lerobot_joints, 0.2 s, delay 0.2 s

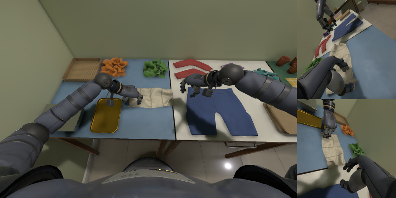R joints 53 64 -67 117 66 -51 8, 480 -201 113, 0 0 -100, 71 70 0, 30, tips 15 24 124, 24 69 126, 6 70 125, -10 40 66, -21 39 60. L joints 34 35 -49 100 69 -67 -36, 471 87 26, 0 0 -100, -21 98 0, 43, tips 15 -18 124, 24 -75 125, 6 -76 125, -10 -40 66, -21 -39 60. Torso joints 717. Base. Head 0 57. Camera 120 0 615, 54 0 -84, 0 -100 0
{"right_j1.pos": 53.5, "right_j2.pos": 63.6, "right_j3.pos": -67.3, "right_j4.pos": 117.4, "right_j5.pos": 66.5, "right_j6.pos": -51.1, "right_j7.pos": 8.1, "right_grip.pos": 31, "right_thumb_x.pos": 15.0, "right_thumb_y.pos": 24.4, "right_thumb_z.pos": 124.1, "right_index_x.pos": 23.7, "right_index_y.pos": 69.1, "right_index_z.pos": 125.6, "right_middle_x.pos": 6.3, "right_middle_y.pos": 69.6, "right_middle_z.pos": 125.2, "right_ring_x.pos": -10.0, "right_ring_y.pos": 40.2, "right_ring_z.pos": 65.7, "right_little_x.pos": -21.4, "right_little_y.pos": 38.8, "right_little_z.pos": 59.8, "left_j1.pos": 34.0, "left_j2.pos": 35.1, "left_j3.pos": -48.6, "left_j4.pos": 100.1, "left_j5.pos": 68.7, "left_j6.pos": -66.6, "left_j7.pos": -35.6, "left_grip.pos": 44, "left_thumb_x.pos": 14.8, "left_thumb_y.pos": -18.0, "left_thumb_z.pos": 123.9, "left_index_x.pos": 23.6, "left_index_y.pos": -75.3, "left_index_z.pos": 125.2, "left_middle_x.pos": 6.3, "left_middle_y.pos": -75.9, "left_middle_z.pos": 125.3, "left_ring_x.pos": -9.6, "left_ring_y.pos": -40.3, "left_ring_z.pos": 66.4, "left_little_x.pos": -21.3, "left_little_y.pos": -39.1, "left_little_z.pos": 59.9, "t1.pos": 717.4, "forward.pos": 0.0, "left.pos": 0.0, "turn_left.pos": 0.0, "pan.pos": -0.1, "tilt.pos": 57.3}

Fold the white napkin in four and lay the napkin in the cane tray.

{"right_j1.pos": 53.5, "right_j2.pos": 63.6, "right_j3.pos": -67.3, "right_j4.pos": 117.3, "right_j5.pos": 66.5, "right_j6.pos": -51.1, "right_j7.pos": 8.1, "right_grip.pos": 32, "right_thumb_x.pos": 15.0, "right_thumb_y.pos": 24.4, "right_thumb_z.pos": 124.1, "right_index_x.pos": 23.5, "right_index_y.pos": 69.2, "right_index_z.pos": 125.2, "right_middle_x.pos": 6.2, "right_middle_y.pos": 69.8, "right_middle_z.pos": 125.2, "right_ring_x.pos": -10.0, "right_ring_y.pos": 40.2, "right_ring_z.pos": 65.7, "right_little_x.pos": -20.5, "right_little_y.pos": 39.1, "right_little_z.pos": 59.4, "left_j1.pos": 38.6, "left_j2.pos": 30.4, "left_j3.pos": -49.9, "left_j4.pos": 96.5, "left_j5.pos": 69.8, "left_j6.pos": -69.8, "left_j7.pos": -36.9, "left_grip.pos": 45, "left_thumb_x.pos": 14.9, "left_thumb_y.pos": -17.7, "left_thumb_z.pos": 123.9, "left_index_x.pos": 23.6, "left_index_y.pos": -76.0, "left_index_z.pos": 125.3, "left_middle_x.pos": 6.3, "left_middle_y.pos": -76.0, "left_middle_z.pos": 125.5, "left_ring_x.pos": -9.6, "left_ring_y.pos": -40.3, "left_ring_z.pos": 66.5, "left_little_x.pos": -20.7, "left_little_y.pos": -38.8, "left_little_z.pos": 59.3, "t1.pos": 717.4, "forward.pos": -0.2, "left.pos": 0.0, "turn_left.pos": 0.0, "pan.pos": -0.1, "tilt.pos": 57.2}
